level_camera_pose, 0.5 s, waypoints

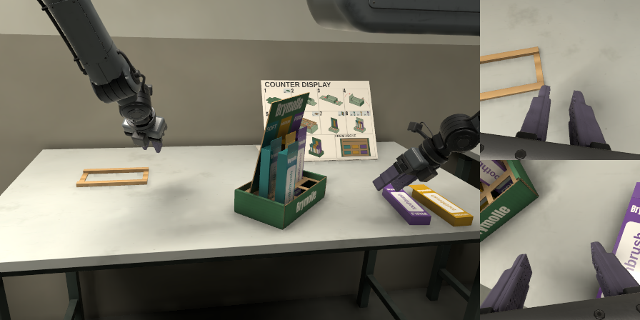R 394 393 925, -51 78 37, 80 26 55, 74. L -226 334 1009, 1 72 69, 98 14 -16, 26. Base. Camera 481, 1 34 94, 100 -3 0
R599598481449578537580526555074 L443584502501572569598514484026 B500500500

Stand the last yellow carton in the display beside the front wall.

R631601492488599508596509528074
